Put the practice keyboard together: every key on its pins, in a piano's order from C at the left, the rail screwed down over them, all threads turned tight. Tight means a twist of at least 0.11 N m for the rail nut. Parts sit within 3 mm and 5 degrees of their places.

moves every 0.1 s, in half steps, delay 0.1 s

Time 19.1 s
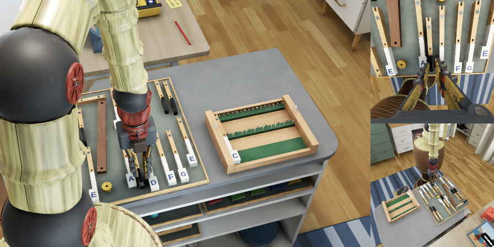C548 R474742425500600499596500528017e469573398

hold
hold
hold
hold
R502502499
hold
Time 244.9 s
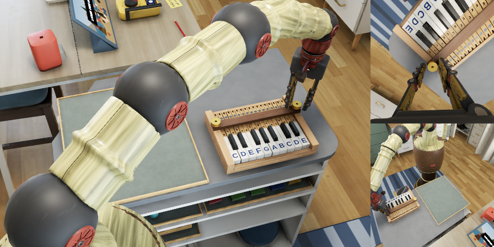C548 R589735482500600500401500512037e526621410

R498500497500380500500
R496500498502380499500
R496500498502380499500
R496498498502380499500
R499498498502380499500
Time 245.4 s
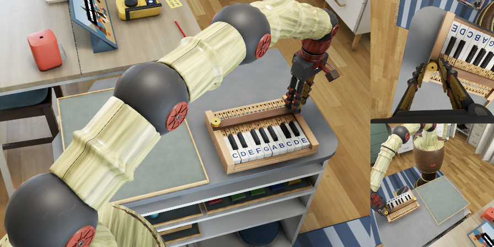C548 R589735482500600500446500416037e526622410

R498500497503380500500
R498500497503380500486
R498500497502380499500
R496498498502388499500
R496500498500430500500
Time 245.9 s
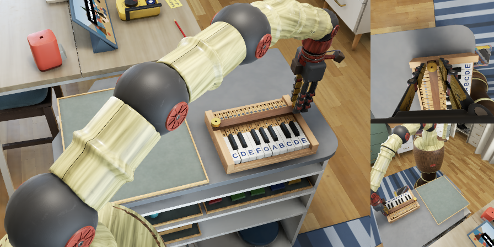C548 R589735482500600500551500414035e526622410

R499500498500482500500
R499500498500546500500
R498500497500596500500
R498500497500618500500
R498500497497620500494
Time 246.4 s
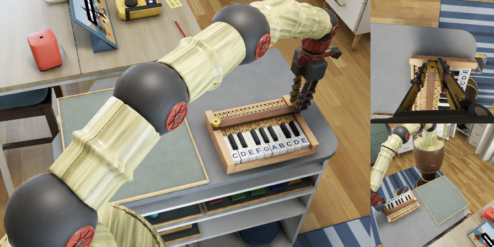C548 R589735482500600500517500401027e526621410

R498500497497620500500
R498500497498620501500
R498500497500620500500
R498500497498620501500
R498500497498620501500
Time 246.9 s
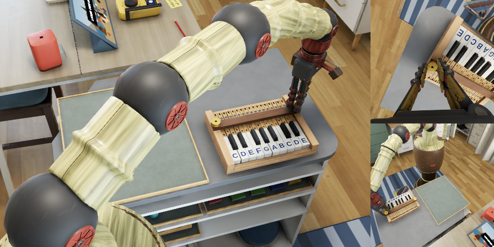C548 R589735482500600500413500451026e526622410

R498500497498620501500
R498500497498620501500
R499500498498620501500
R499500498498620501500
R499498498500620500500
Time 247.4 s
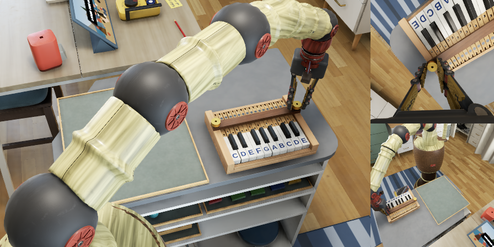C548 R589735482500600500412500548026e527622410

R498498497499620498500
R499498498499620498500
R499498498500620500500
R499498498500620500500
R499498498500620500500
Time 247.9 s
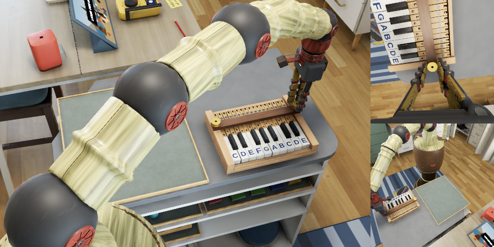C548 R589735482500600500516500599026e526622410

R499498498497620500500
R499498498497620500500
R499498498500620500500
R499498496500620500500
R499498496500620500510
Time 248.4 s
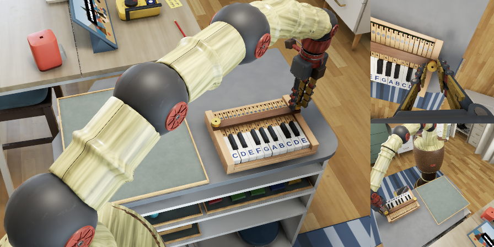C548 R589735482500600500596500529026e526621410

R498498497497622500500
R499498498497612500500
R498498497500570500500
R498500497500526500500
hold
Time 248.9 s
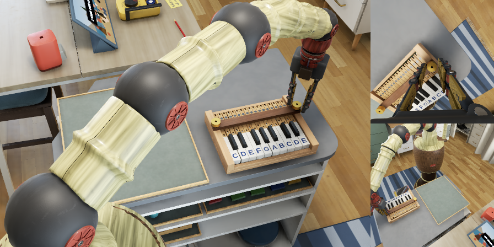C548 R589735482500600501589500454037e526621410

hold
hold
hold
hold
R498498497500450500500
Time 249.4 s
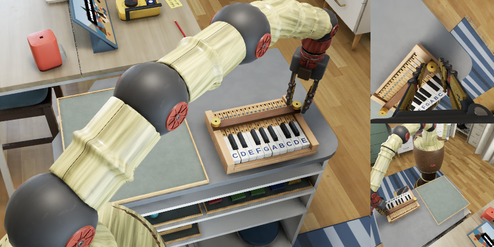C548 R589735482500600500589500454037e526622410

R498500497502400499500
R498500497502382499500
R496500498502380499500
R496498498501380502500
R498500497501380502500
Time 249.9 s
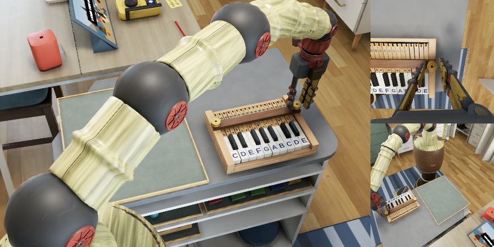C548 R589735482500600500585500553037e526621410

R499500496502380499500
R498500497502380499500
R499498498502380499500
R499500498502380499500
R498500497502380499500
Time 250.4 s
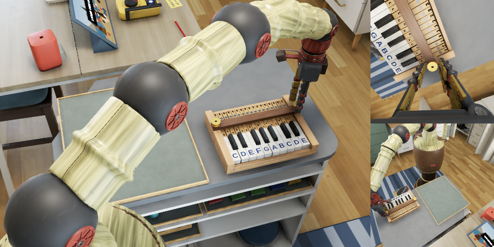C548 R589735482500600500489500599037e526621410

R498500497500380500500
R498500497500380500500
R499500498502380499500
R497498500502380499500
R498498497502380499500
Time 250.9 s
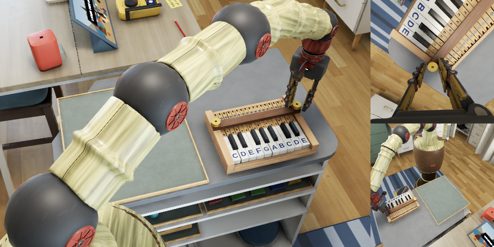C548 R589735482500600500406500534037e526621410

R498500497502380499500
R498500497502380499500
R497500500500380500500
R497500500500380500500
R496500498502380499500
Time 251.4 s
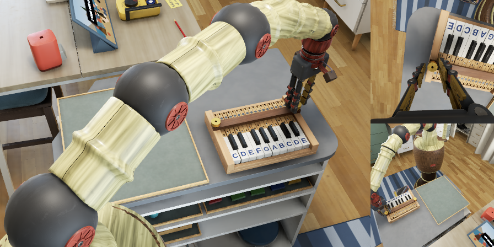C548 R589735482500600500429500430037e526622410

R498498497502380499500
R498498497502380499500
R498500497503380500486
R498500497503380500500
R499500498502388499500
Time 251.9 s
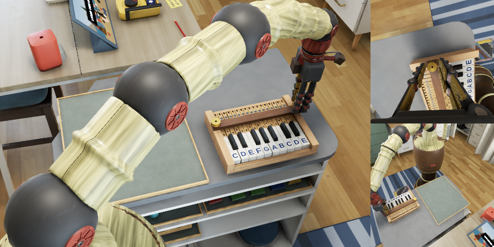C548 R589735482500600500532500405036e527622410

R497500500500430500500
R496500498500482500500
R498498497500546500500
R498498497500596500500
R498498497497618500494
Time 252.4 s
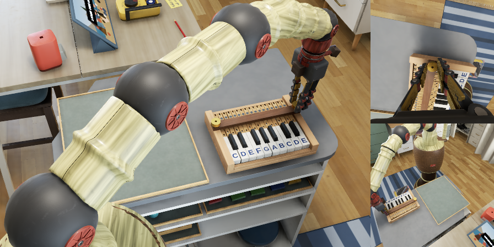C548 R589735482500600500528500404027e526622410

R498498497497620500500
R498498497498620501500
R498498497500620500500
R498498497500620500500
R498498497498620501500
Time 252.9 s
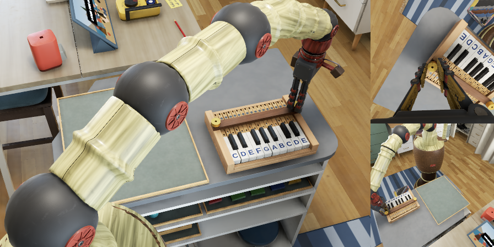C548 R589735482500600500426500433026e526621410

R498498497498620501500
R499498498498620501500
R499498498498620501500
R499498498500620500500
R499498498500620500500
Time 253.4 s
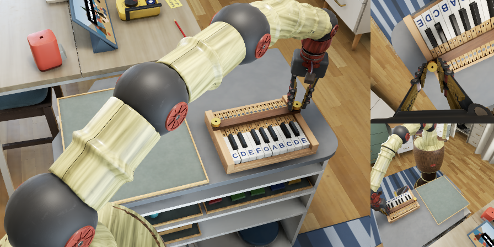C548 R589735482500600500412500548026e526622410

R499498498500620500500
R499498498500620500500
R499498498500620500500
R499498498499620498500
R500498497497620500500
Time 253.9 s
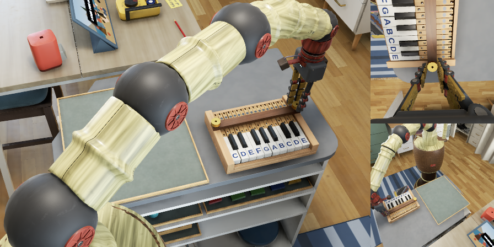C548 R589735482500600500493500600026e526621410

R500498497498620501500
R500498497500622500500
R500498497499622498500
R500498497497620500500
R500498497497620500500
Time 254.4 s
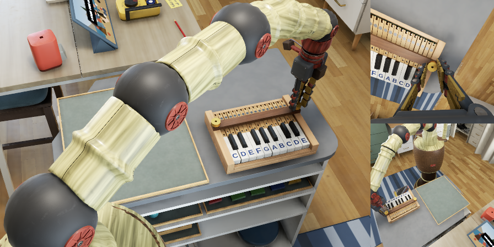C548 R589735482499600500587500549026e527622410

R499498496499620498510
R499498496499620498500
R499498496497612500500
R499498496500570500500
R496500498500526500500
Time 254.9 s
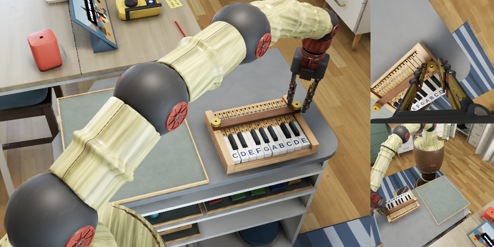C548 R589735482500600500590500456037e527621410

hold
hold
hold
hold
R498500497502450499500
R498500497502400499500
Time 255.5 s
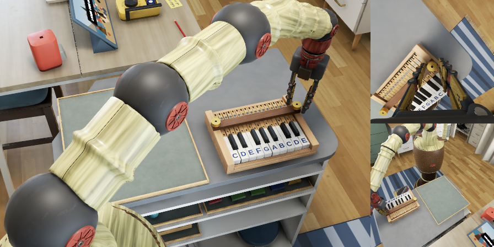C548 R589735482500600500591500458037e526621410

R498500497502380499500
R498500497500380500500
R498500497500380500500
R499500498502380499500
R498498497503380500500
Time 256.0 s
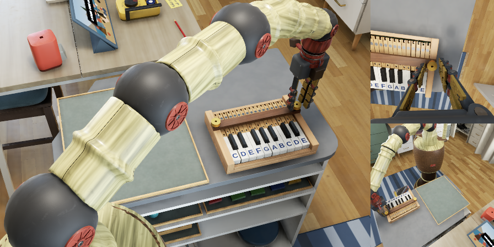C548 R589735482500600500579500562037e526621410

R498498497503380500500
R498500497502380499500
R498500497502378499500
R497500500500378500500
R499500498500380500500
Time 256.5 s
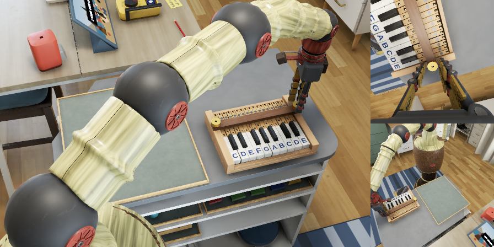C548 R589735482500600500478500597037e527622410

R498500497502380499500
R498498497502380499500
R498498497502380499500
R499500498502380499500
R499500498502380499500
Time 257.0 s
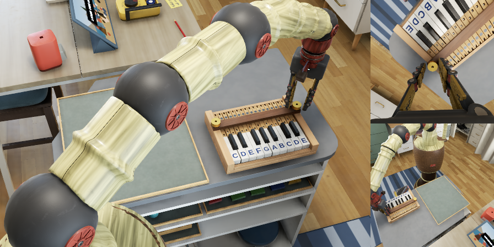C548 R589735482500600500401500511037e526622410

R497500500502380499500
R496500498502380499500
R496500498502380499484
R498498497500380500500
R498500497500388500500
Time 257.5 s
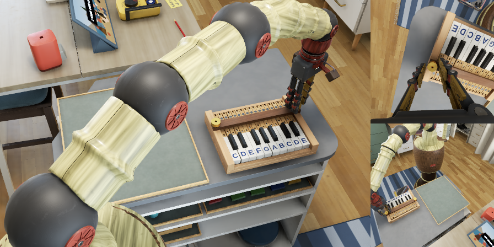C548 R589735482500600500447500415036e526622410

R499500498502430499500
R499500498502482499500
R498498497500546500500
R498498497500596500500
R498498497500618500492
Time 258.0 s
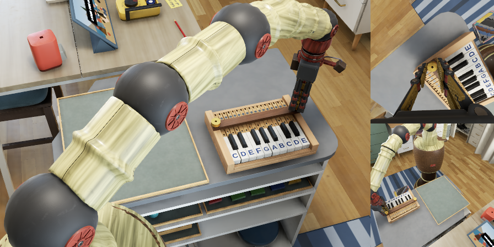C548 R589735482500600500453500412027e526621410

R499498498498620501500
R499498498498620501500
R499498498500620500500
R499498498500620500500
R499498498500620500500
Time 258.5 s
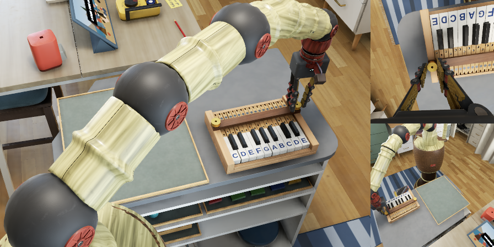C548 R589735482500600500400500504027e526621410

R499498498500620500500
R499498498500622500500
R500498497498622501500
R500498497498620501500
R500498497499620498500
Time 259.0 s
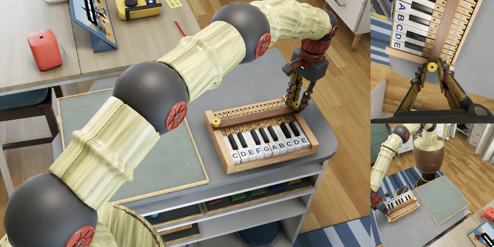C548 R589735482499600500461500592027e527622410

R500498497499620498500
R500498497499620498500
R500498497497612500500
R499498496497572500500
R499498496
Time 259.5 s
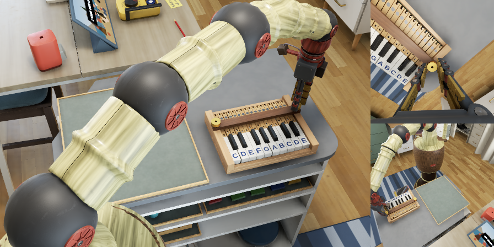C548 R589735482500600500560500580027e526622410

R499498496
hold
R499498496502506499500
R499498496500530500500
R499498496500550500500
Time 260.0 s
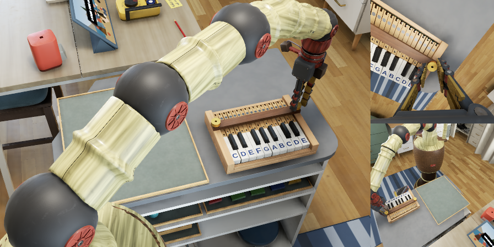C548 R589735482500600500567500574026e527622410

R499498496499538498500
R501498494499516498500
hold
hold
R499498496500500500514
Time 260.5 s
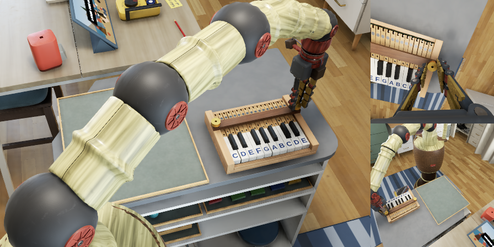C548 R589735482500600500582500557026e526621410

hold
hold
hold
hold
hold
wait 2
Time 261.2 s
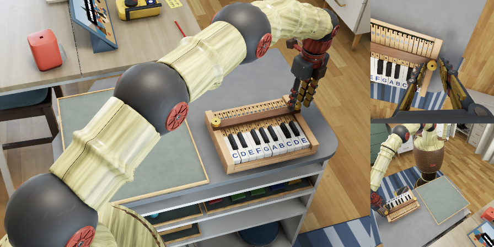C548 R589735482500600500582500557040e527621410

R497490500500500500520
R497470500
R493442493
R480414482
R461406469500498500540
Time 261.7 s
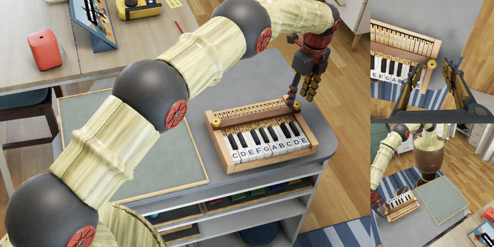C548 R588727481500600500582500557061e525611408

R439418455500496500540
R422438442500496500540
R412444435498496501540
R406448430497496502540
R408452430497496502540
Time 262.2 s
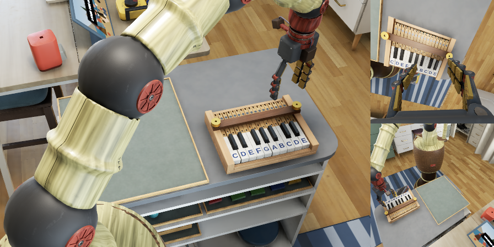C548 R570707468501600501580499560092e511580397

R419460438498496501536
R440470454498496501500
R461482469
R481494484
hold
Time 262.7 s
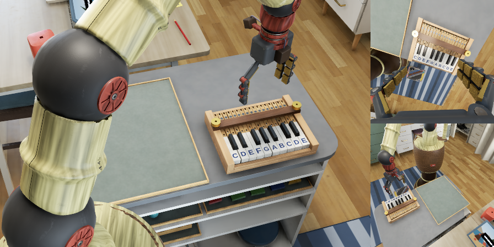C548 R554698456501600501578499562132e502567389

hold
hold
hold
hold
hold
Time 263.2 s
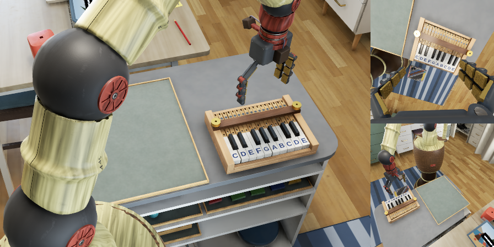C548 R554698456500600500579500562132e502567389

hold
hold
hold
hold
hold
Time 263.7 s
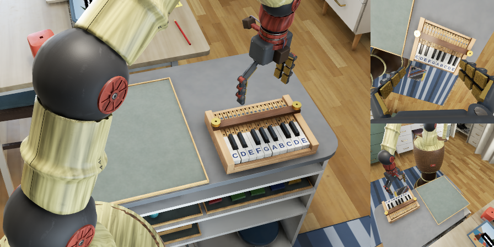C548 R554698456500600500579500562132e502567389

hold
hold
hold
hold
hold
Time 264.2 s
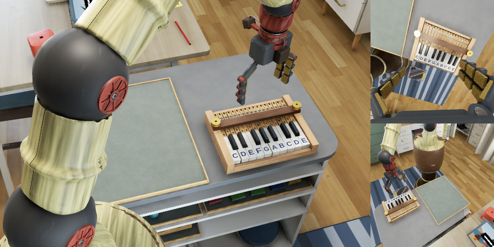C548 R554698456500600500579500562132e502567389

done
